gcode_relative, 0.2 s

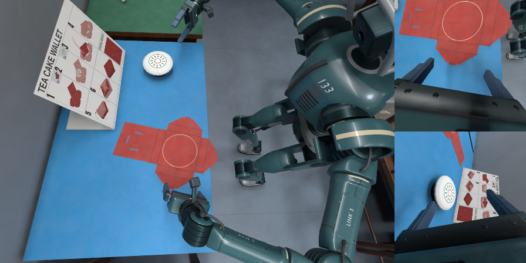R 560 -326 146, 51 79 -34, 16 31 94, 110. L 505 328 92, 19 -50 -84, -94 16 -31, 110. Base. Camera 505 409 798, -5 -39 -92, -100 -2 7

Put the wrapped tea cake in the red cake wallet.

T1 G91 G1 X9.2 Y-10.1 Z-14.8 A3.3 B-0.9 C-1.7 S110.0
